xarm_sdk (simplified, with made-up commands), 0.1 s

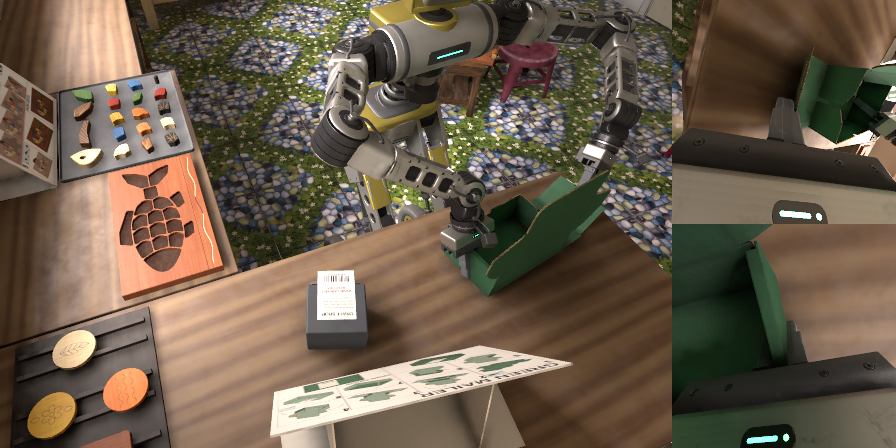R 485 -154 20, 36 3 -93, 7 -100 0, 9. L 447 204 56, 29 -54 -79, 7 -81 58, 0. Base. Camera 854 -690 867, -57 30 -77, 46 89 0
right.set_servo_cartesian([485.4, -153.6, 20.2, -179.8, -21.2, 4.0])
right.set_gripper_position(71)
left.set_servo_cartesian([447.3, 204.3, 56.0, 143.7, -11.2, 13.2])
left.set_gripper_position(0)
base.move(0.0, 0.0, 0.0)

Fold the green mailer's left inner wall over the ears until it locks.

right.set_servo_cartesian([483.8, -154.7, 9.3, -179.8, -20.7, 3.6])
right.set_gripper_position(59)
left.set_servo_cartesian([450.0, 187.4, 71.7, 141.6, -11.4, 14.1])
left.set_gripper_position(11)
base.move(0.0, 0.1, 0.0)
